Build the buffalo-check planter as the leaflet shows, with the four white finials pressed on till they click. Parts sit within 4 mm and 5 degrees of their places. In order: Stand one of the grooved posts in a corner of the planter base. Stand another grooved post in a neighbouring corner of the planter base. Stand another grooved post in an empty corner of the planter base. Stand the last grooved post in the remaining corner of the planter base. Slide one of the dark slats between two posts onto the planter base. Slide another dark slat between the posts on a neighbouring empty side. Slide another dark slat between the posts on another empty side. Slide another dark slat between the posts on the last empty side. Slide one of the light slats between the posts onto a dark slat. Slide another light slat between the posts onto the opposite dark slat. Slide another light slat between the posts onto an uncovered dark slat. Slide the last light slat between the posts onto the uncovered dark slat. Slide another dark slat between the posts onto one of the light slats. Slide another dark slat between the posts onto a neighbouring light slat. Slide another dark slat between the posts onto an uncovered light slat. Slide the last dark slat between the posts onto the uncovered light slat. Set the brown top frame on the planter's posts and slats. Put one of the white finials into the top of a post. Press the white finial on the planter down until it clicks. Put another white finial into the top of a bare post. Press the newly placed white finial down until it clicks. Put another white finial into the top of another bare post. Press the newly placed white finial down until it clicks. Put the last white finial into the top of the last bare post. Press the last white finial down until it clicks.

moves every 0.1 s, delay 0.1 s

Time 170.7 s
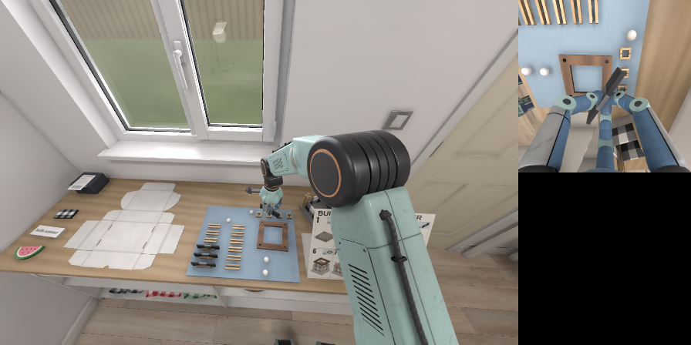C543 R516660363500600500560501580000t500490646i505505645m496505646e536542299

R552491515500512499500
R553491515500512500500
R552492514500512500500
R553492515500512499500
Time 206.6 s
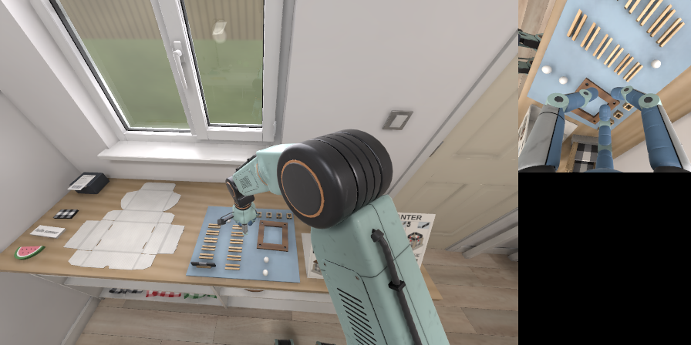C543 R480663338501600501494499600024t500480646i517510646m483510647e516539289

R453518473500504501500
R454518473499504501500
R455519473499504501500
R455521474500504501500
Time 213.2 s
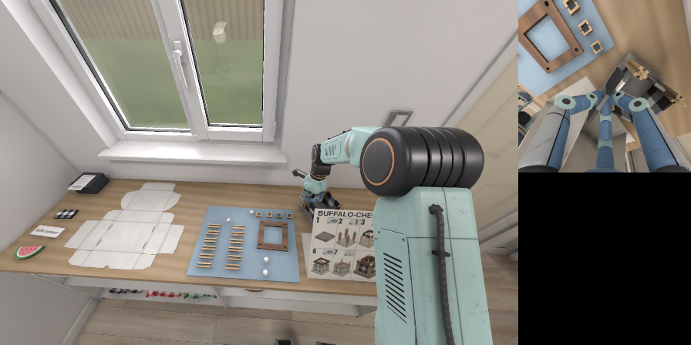C543 R559654371498600498592502539000t500490645i505505645m496505645e556542300

R524506511
R511504505
hold
hold
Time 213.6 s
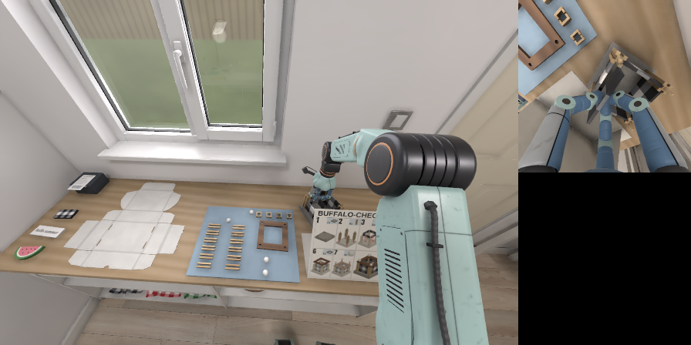C543 R565656374499600498593501537000t500490645i505505645m496505645e559545303

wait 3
R500500500
hold
hold
R499507500501501499500
R499513499502502498500
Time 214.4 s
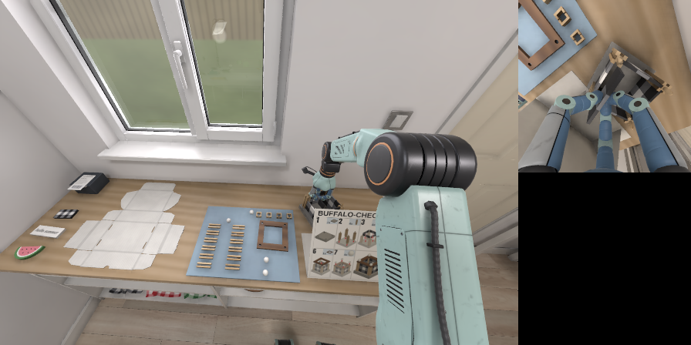C543 R565656374500600499593501537000t500490645i505505645m496505645e558545303

R499514499
R500512500
R500511500
R500510500
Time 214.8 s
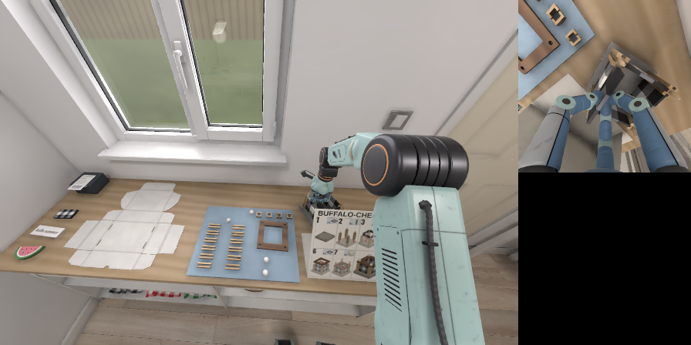C543 R565662374501600500593499536000t500490645i505505645m496505645e558547304

R500511500
R500512500
R500512500
R500512500
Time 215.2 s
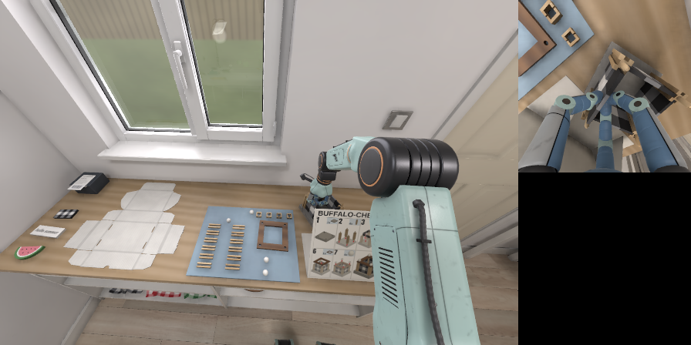C543 R565667374501600500593499536000t500490645i505505645m496505645e558550306

R500510500
R500507500
R500504500
hold
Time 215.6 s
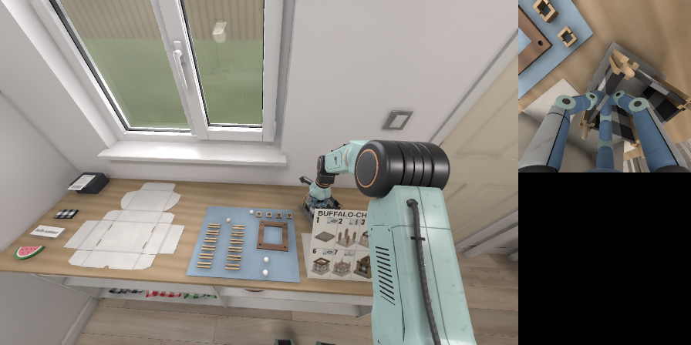C543 R565670374501600500593499536000t500490645i505505645m496505645e559551307

hold
Rt500520488i477486481m523486481
Rt500500501i499500500m501500500
Rt500498500i502501500m498501500
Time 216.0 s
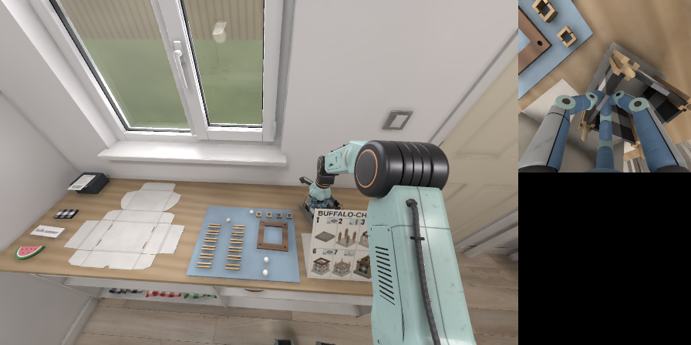C543 R565670374501600500593499536002t500489646i506505646m495505645e559551307

Rt500496500i503502500m497502500
Rt500492499i508504500m492504500
Rt500491499i509503500m491503500
Rt500495500m492502501
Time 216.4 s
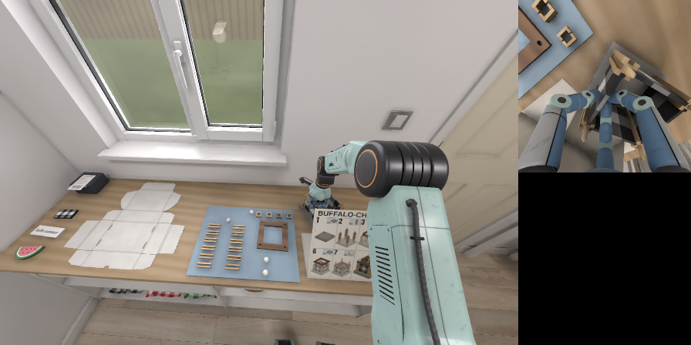C543 R565671374501600500593499536017t500481646i512509646m488509645e559551307

Rt500499501m495501501
R500496500i502501501
R500489500
R500484500
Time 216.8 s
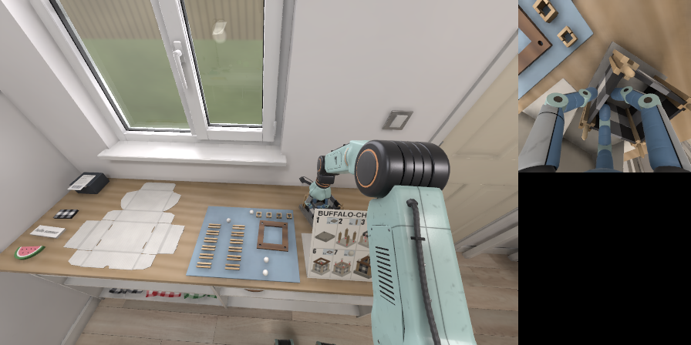C543 R565669374501600500593499536023t500480647i517510647m484510646e558550306

R500482500i501500500m499500500
R500486500
hold
hold
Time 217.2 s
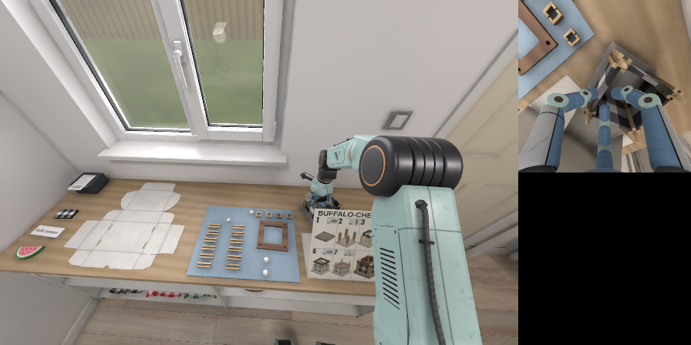C543 R565663374501600500593499536024t500480647i517510647m483510646e558547305

R500500500
hold
Rt500497501i503502501m497502501
Rt500482505i515509505m484509505
Rt500463505i534520505m465520505
Rt500451501i546526500m454527501
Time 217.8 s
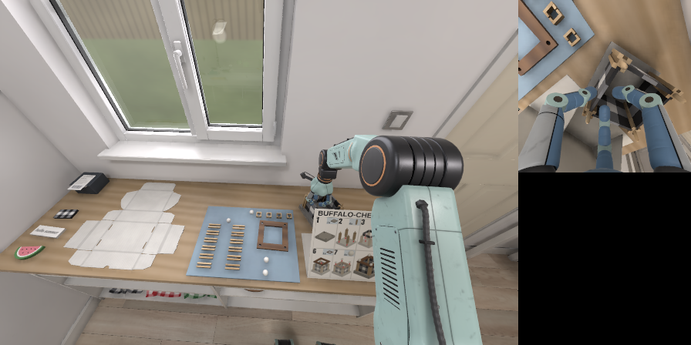C543 R565663374501600500593499536044t500469650i525515650m475515649e558547304

Rt500458495i540523495m460523495
Rt500472494m476514494
hold
hold
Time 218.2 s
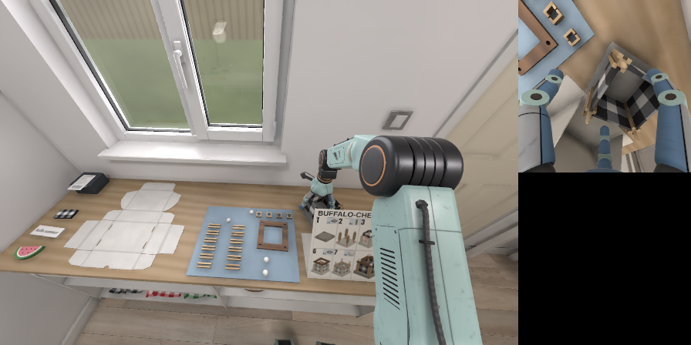C543 R565663374501600500593499536142t500420647i569540648m431540648e558547304

hold
Rt500501500
R499496500500499500500t500513500i490494500m510494500
R498488499500497500500
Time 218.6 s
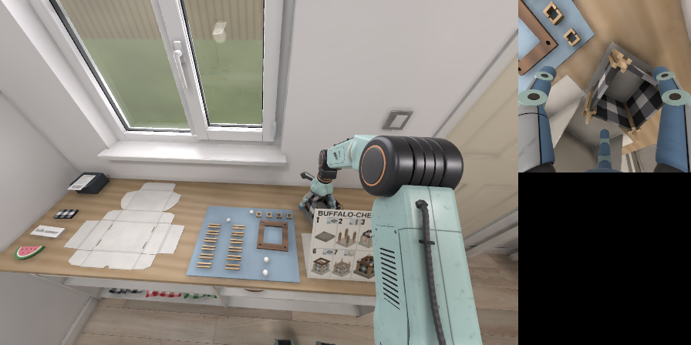C543 R565663374501600500593499536142t500418647i571541647m429541647e558547304

R495484498500493500500t500511500i490495500m509495500
R492485497500487500500t500507499i491495499m509495499
R489488496499483500500t500506500i491495500m509495500
R486492495499482500500t500505500i491494500m509495500
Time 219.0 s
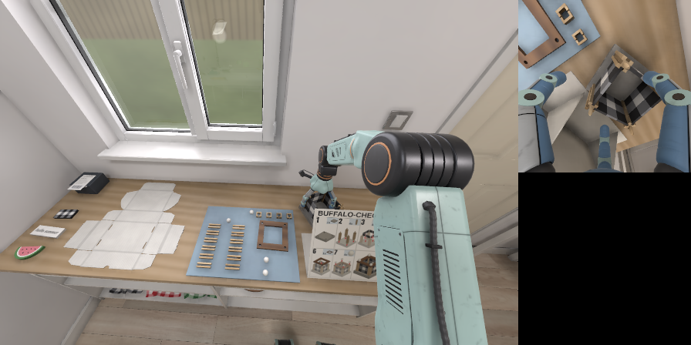C543 R562657373501600501587499549116t500433647i557533647m443533647e557543301

R484495494500482500500t500506500i490494500m510494500
R483498494500482500500t500507500i490494500m510494500
R483501494500481500500t500508500i490494500m510494500
R483502494500481500500t500508500i490494498m510494498
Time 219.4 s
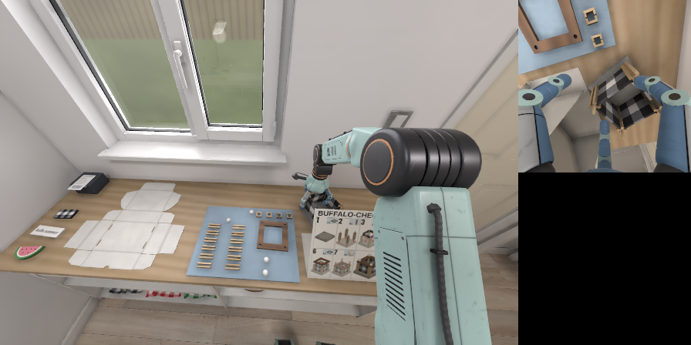C543 R555655370501600500571499571093t500441647i545526647m455526647e553541299

R484503494499482500500t500508500i490494494m510494494
R483504494499482500500t500508500i490494490m510494490
R483505494500482500500t500508500i495497494m505497494
R484505494500482500500t500512494i496498494m504498494
